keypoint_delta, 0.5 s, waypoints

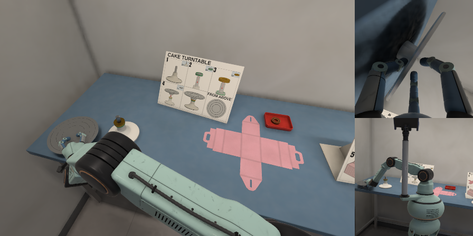R -476 655 480, -49 27 83, -13 -96 24, 30, tips 0 -23 146, 20 12 146, -19 11 146. Base. Head -20 47. Camera 708, 0 73 69, 100 0 0

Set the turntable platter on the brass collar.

R498500504499492502501508498t500504500i496497500m503498500 B500500500 E501499
